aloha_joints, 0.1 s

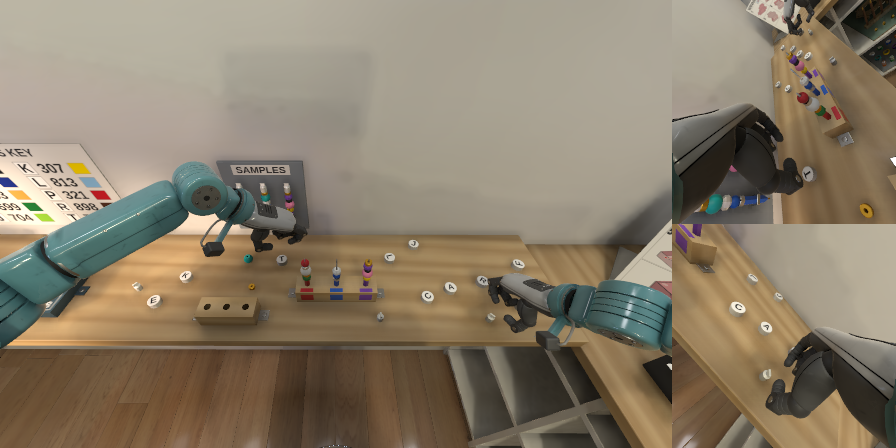R joints 26 83 -53 125 34 -41 53, 393 -345 32, 0 0 -100, 99 17 0, 14, tips 17 26 106, 17 68 108, 7 44 74. L joints 64 40 -63 99 71 -62 -22, 511 122 104, 14 7 -99, -34 94 2, 19, tips 17 -23 107, 17 -70 108, 7 -43 74. Torso joints 351. Base. Head 0 45. Camera 135 0 549, 71 0 -71, 0 -100 0
[1.112, 0.696, -1.104, 1.734, 1.244, -1.081, -0.381, 0.19, 0.017, -0.023, 0.107, 0.017, -0.070, 0.108, 0.007, -0.043, 0.074, 0.461, 1.443, -0.926, 2.178, 0.593, -0.719, 0.925, 0.15, 0.017, 0.026, 0.106, 0.017, 0.068, 0.108, 0.007, 0.044, 0.074, 0.351, 0.000, 0.000, 0.000, 0.000, 0.785]

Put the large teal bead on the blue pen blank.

[1.063, 0.741, -1.097, 1.764, 1.109, -1.032, -0.224, 0.19, 0.017, -0.023, 0.107, 0.017, -0.070, 0.108, 0.007, -0.043, 0.074, 0.461, 1.443, -0.925, 2.178, 0.593, -0.720, 0.925, 0.15, 0.018, 0.027, 0.106, 0.017, 0.068, 0.108, 0.007, 0.044, 0.074, 0.351, 0.000, 0.000, 0.000, 0.000, 0.785]
